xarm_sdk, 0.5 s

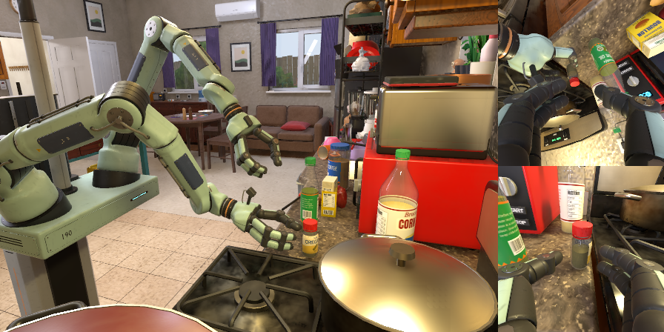R 785 40 59, 97 0 -26, 0 -100 0, 60, tips 0 -42 177, 15 40 178, -15 41 178. L 693 123 227, 62 -16 -77, 47 86 20, 45, tips 0 35 176, 15 -33 178, -15 -33 178. Camera 985 -756 497, -36 89 -28, 93 36 -3
right.set_servo_cartesian([784.8, 40.4, 58.6, -180.0, -75.0, 0.2])
right.set_gripper_position(337)
right.move_thumb(0.0, -42.4, 176.5)
right.move_index(15.2, 40.4, 178.0)
right.move_middle(-15.2, 40.5, 178.1)
left.set_servo_cartesian([693.2, 122.6, 226.7, 165.5, 37.6, 142.5])
left.set_gripper_position(253)
left.move_thumb(0.0, 34.7, 176.5)
left.move_index(15.2, -33.2, 177.9)
left.move_middle(-15.2, -33.2, 177.5)

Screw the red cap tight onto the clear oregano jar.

right.set_servo_cartesian([715.6, 40.7, 107.8, -180.3, -75.1, 0.4])
right.set_gripper_position(341)
right.move_thumb(0.0, -43.1, 176.7)
right.move_index(15.2, 41.0, 178.1)
right.move_middle(-15.2, 41.6, 178.2)
left.set_servo_cartesian([693.0, 122.6, 227.0, 165.5, 37.6, 142.5])
left.set_gripper_position(254)
left.move_thumb(0.0, 34.6, 176.6)
left.move_index(15.2, -33.7, 178.1)
left.move_middle(-15.2, -33.3, 177.5)
